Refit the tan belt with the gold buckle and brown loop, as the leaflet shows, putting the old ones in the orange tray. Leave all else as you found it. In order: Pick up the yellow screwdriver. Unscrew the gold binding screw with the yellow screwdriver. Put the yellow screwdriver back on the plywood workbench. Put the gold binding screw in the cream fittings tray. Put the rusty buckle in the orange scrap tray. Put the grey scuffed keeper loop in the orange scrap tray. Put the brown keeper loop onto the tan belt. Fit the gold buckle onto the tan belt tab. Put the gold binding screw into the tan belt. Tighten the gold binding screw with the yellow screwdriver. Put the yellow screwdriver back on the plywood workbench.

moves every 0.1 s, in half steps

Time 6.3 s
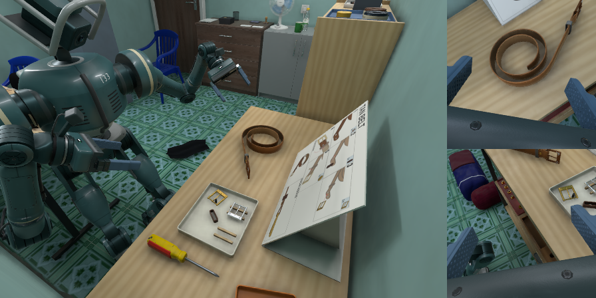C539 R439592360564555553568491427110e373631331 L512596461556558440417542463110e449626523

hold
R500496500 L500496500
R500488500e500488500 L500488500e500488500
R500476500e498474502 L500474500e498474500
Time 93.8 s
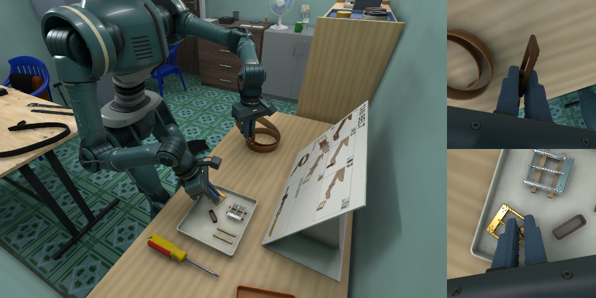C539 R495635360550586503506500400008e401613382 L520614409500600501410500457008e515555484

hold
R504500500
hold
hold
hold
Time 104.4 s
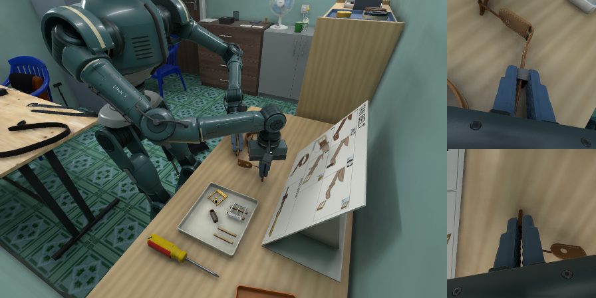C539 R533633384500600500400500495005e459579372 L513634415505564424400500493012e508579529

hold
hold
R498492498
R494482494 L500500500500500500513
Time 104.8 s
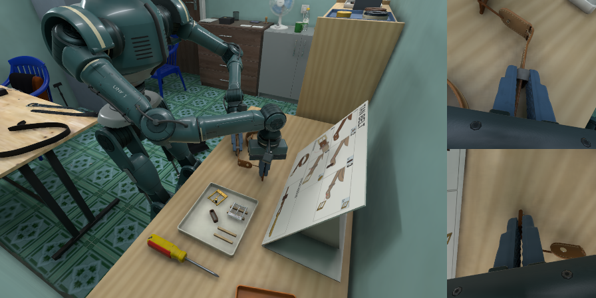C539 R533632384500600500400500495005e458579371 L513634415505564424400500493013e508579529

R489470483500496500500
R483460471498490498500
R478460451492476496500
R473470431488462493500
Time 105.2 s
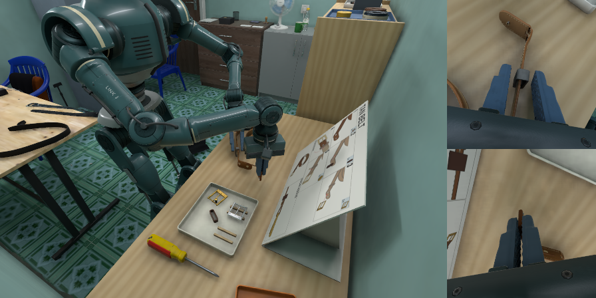C539 R529624375503600496402502481005e454578364 L513634415505564424400500493025e508579529

R468480413482446491500 L500502504
R464488400476436489500 L500504510
R463492394474432491500 L497506514
R465494394472430495500 L497508518
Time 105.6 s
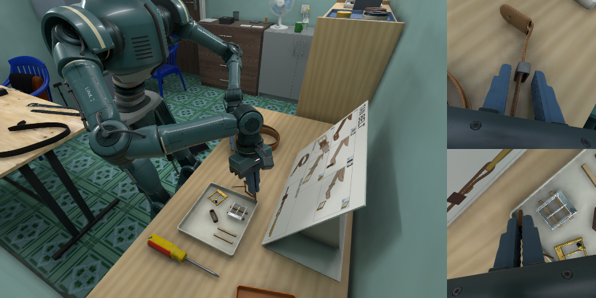C539 R521622353516597482422501437005e440575349 L513635417505564424400500493025e508579531

R468494397468430497500 L499508520
R475496395464430498500 L499508518
R486500397462432502500 L497506514
R496502400458432504500 L498504508500500500474
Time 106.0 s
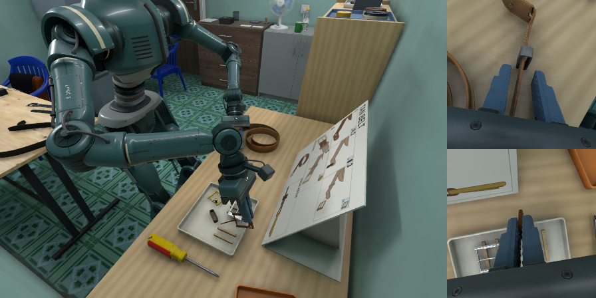C539 R516621330529590467465478409005e427569339 L512636421505564424400500493025e507579534

R504504400454432506500 L500502504
R508504402452434510500
R510504400449436514500
R512506402447438514500
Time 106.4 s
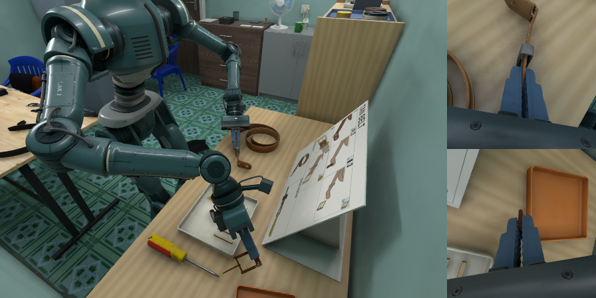C539 R518622308542578453514443419005e421566336 L512636421505564424400500493002e507579535

R510508406447444514500
R508512414451452514500
R505518434463466512500
R502526450476480509500
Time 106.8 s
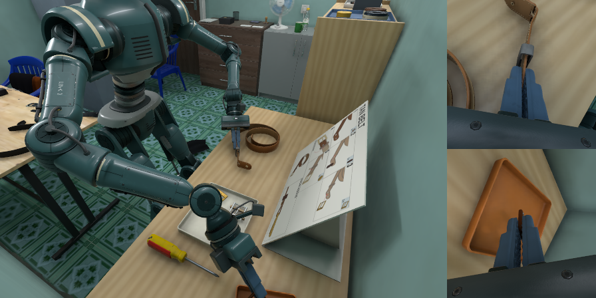C539 R520625292551566445540425447005e421566335 L512636421505564424400500493002e507579535

R500534464488490503500
R497538476
R497532484
R499522488500500500519
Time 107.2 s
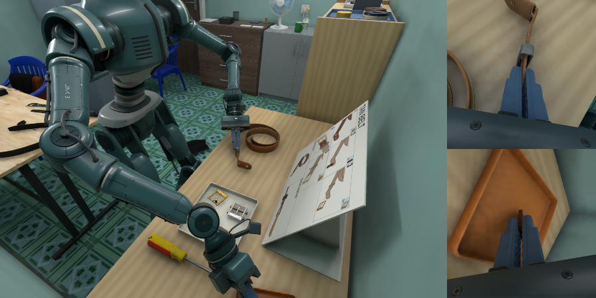C539 R519633286553564444544423453005e424569338 L512636421505564424400500493002e507579535

R498514492
hold
hold
hold
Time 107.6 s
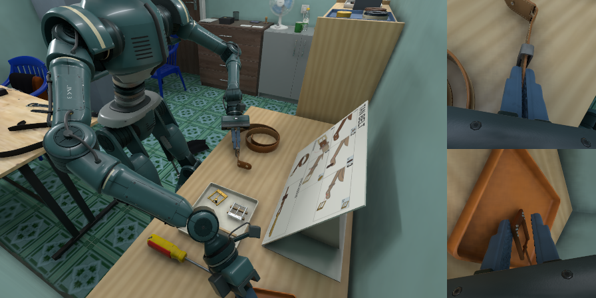C539 R519634285553564444544423453024e425570338 L512636421505564424400500493002e507579535

R496490504
R492476510
R487462519
R487454533
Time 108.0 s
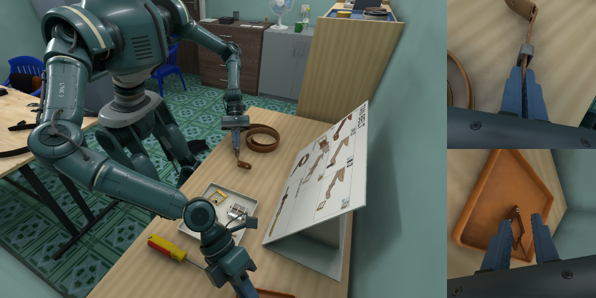C539 R517628288553564444544423453024e420567336 L512636421505564424400500493002e507579535

R490456554
R495464574
R498472590
R504478602
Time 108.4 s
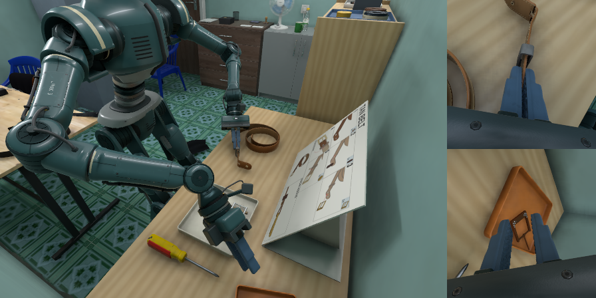C539 R516620306553564444544423453024e414565334 L512636421505564424400500493002e507579535

R505482608
R507484610502502500500
R505488606506508500500e530510511
R504490604514516499506
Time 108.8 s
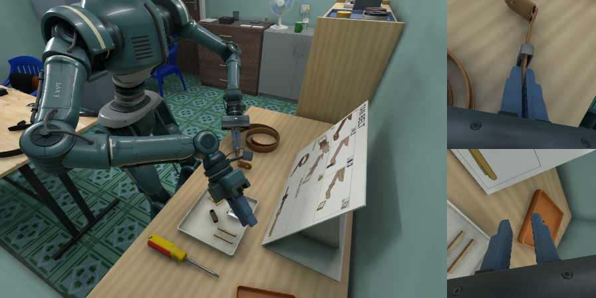C539 R517617329550566444541425449024e418567335 L512636421506564424400500493002e507579535

R500496596526530499500
R496504590536542498500
R496506586542554496500
R494508582546562496500
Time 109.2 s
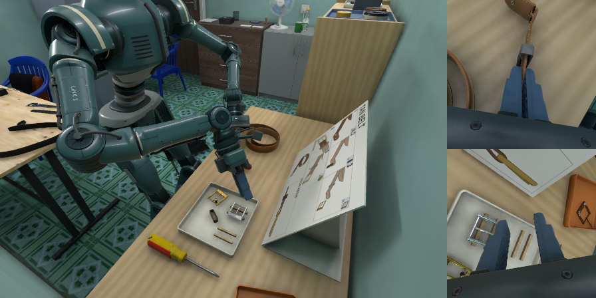C539 R516617349534580451516443419030e428572341 L512636421506564424400500493002e507579535

R494510586548568496500e554524538
R494510586546570498500e555508534
R496506584542570498500e551498530
R496506586542572500500e543504532
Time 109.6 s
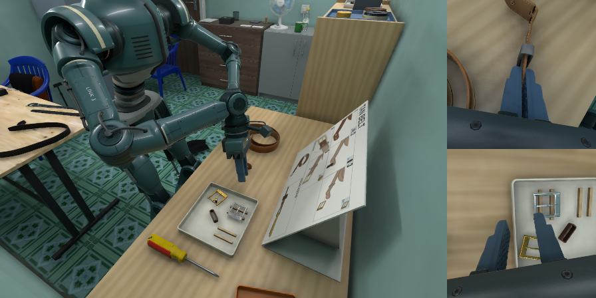C539 R515619366516593466473471408030e440575349 L512636421506564424400500493002e507579535

R494506586540574502500e537508532
R496506586538574502500e529516533
R498504588538576504500e525514531
R498504588536576506500e519516531
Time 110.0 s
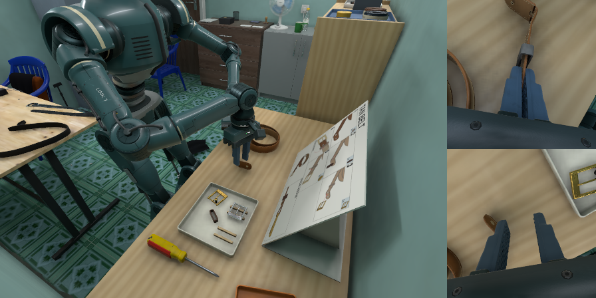C539 R514620388501600495422497438030e447578356 L512636421505564424400500493002e507579535

R500504588536576508500e513526535
R498506586536572510500
R499510580532560511500
R499514576530546509500
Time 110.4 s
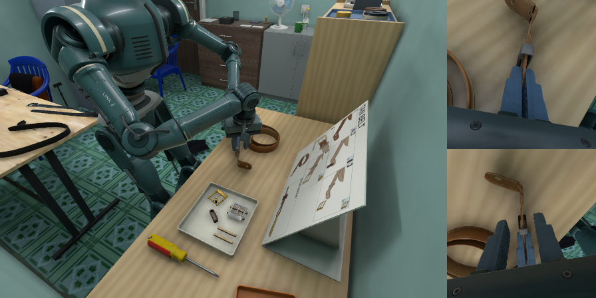C539 R514622405497598519402501479030e448585364 L512636421505564424400500493002e507579535

R499518564524528505500
R498520552518512503500
R499516534510504502500
R497512520506500500500
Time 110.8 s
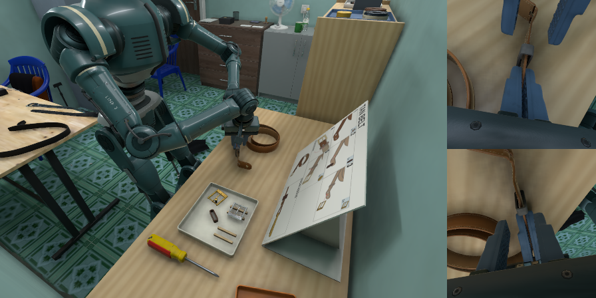C539 R513626417497594533400500493030e447590369 L512636421505564424400500493002e507579535

R498506510
hold
R500500500500500500500
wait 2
R500506498
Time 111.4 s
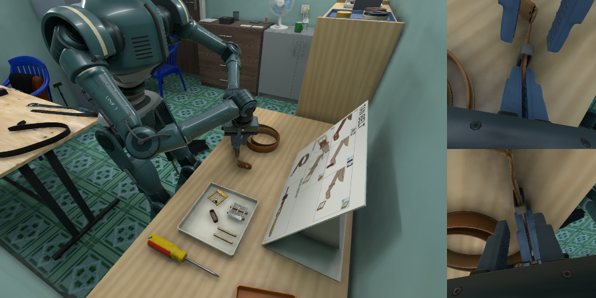C539 R513626417498594534400500493030e447590369 L512636421505564424400500493002e507579535

R500514498
R498524498
R498530498
R498530498
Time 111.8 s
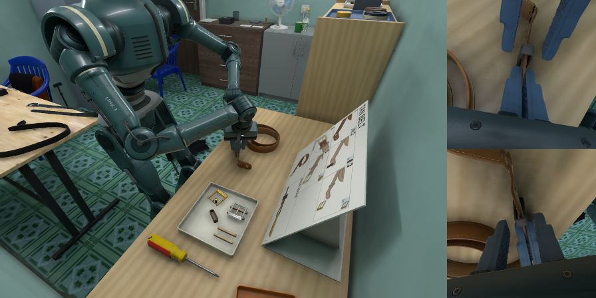C539 R513632417497594534400500493030e446592369 L512636421505564424400500493002e507579535

R500524500
R500514500
R500506500500500500470
R500502500
